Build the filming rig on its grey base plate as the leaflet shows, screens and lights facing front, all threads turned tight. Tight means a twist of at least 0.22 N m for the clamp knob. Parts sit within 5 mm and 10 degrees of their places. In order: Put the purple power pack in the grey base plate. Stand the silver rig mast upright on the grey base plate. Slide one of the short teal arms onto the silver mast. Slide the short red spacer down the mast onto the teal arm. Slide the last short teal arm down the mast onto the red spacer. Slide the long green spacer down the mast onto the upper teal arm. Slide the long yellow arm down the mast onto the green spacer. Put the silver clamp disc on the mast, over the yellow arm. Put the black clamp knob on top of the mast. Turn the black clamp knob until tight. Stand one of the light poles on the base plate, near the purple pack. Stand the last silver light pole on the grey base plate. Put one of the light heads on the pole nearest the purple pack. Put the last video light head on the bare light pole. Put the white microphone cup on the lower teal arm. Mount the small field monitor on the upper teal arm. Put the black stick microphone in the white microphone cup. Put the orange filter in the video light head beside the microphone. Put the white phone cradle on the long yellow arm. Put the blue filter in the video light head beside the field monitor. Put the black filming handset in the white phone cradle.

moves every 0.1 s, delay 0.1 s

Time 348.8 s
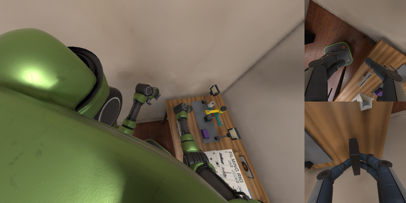C564 R566726345501591541400500502012t500486644i512515646m488515646e549648241 L500697350500600500584501554046t500532645i512469646m488469647e454650261

R510452459
R512452455
R514452454499500500500
R519454456497500500500
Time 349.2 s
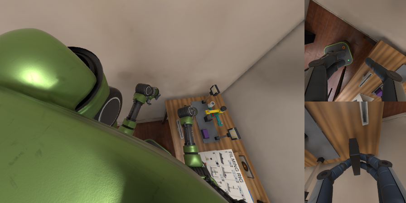C564 R569710332501591541400500502012t500486644i512515646m488515646e550651224 L500696350500600500584500554046t500532645i512469646m488469647e454650261

R526456459495500499500
R534459462493499499500
R540461465491499499500
R543461466491499500500
